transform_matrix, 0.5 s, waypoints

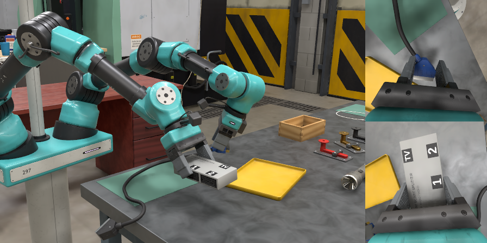R 861 -92 95, 62 0 -79, -11 -99 -9, 70. L 762 143 76, -35 -21 -91, -58 81 4, 46. Camera 1441 -842 487, -62 74 -28, 76 64 1
right matrix: 0.780 -0.112 0.616 0.861 -0.143 -0.990 0.000 -0.092 0.610 -0.088 -0.788 0.095; gripper: 0.070
left matrix: -0.732 -0.582 -0.355 0.762 -0.546 0.812 -0.206 0.143 0.408 0.043 -0.912 0.076; gripper: 0.046

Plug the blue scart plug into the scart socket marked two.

right matrix: 0.765 0.139 0.629 0.768 0.116 -0.990 0.078 -0.013 0.634 0.013 -0.774 0.124; gripper: 0.060
left matrix: -0.380 -0.893 -0.240 0.798 -0.783 0.449 -0.431 0.167 0.493 0.025 -0.870 0.083; gripper: 0.036
